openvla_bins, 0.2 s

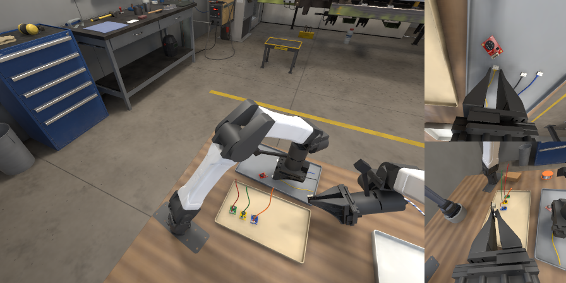R 270 156 529, -93 23 30, 8 -66 75, 7. L 245 133 771, 3 72 69, 47 -62 63, 18. Camera 649, 0 -72 -70

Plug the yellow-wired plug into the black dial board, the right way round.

128 128 128 128 128 128 0 128 128 128 128 128 128 2
